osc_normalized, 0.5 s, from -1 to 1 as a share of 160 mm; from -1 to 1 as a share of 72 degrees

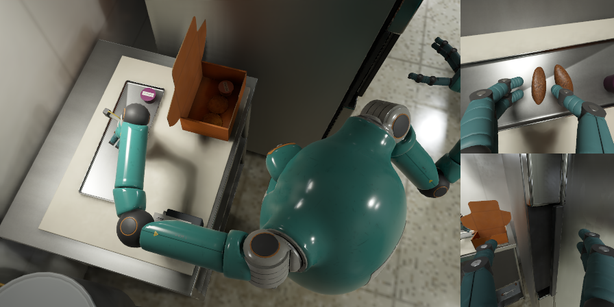R 7 -502 288, 100 0 -7, 0 -100 0, 126, tips 0 -75 146, 12 74 147, -12 74 147. L 633 176 69, 44 8 -89, 20 -98 1, 44, tips 0 31 146, 12 -30 147, -12 -30 147. Base. Camera 28 383 1186, 24 -31 -92, -78 -63 1

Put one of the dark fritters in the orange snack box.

[0.000, 0.000, 0.000, 0.000, 0.000, 0.000, -1.00, 0.000, 0.000, 0.000, 0.000, 0.000, 0.000, 0.000, 0.000, 0.000, 0.013, 0.001, -0.087, -0.005, -0.004, 0.008, 0.30, 0.000, 0.000, 0.000, 0.000, 0.000, 0.000, 0.000, 0.000, 0.000, 0.000, 0.000, 0.000]
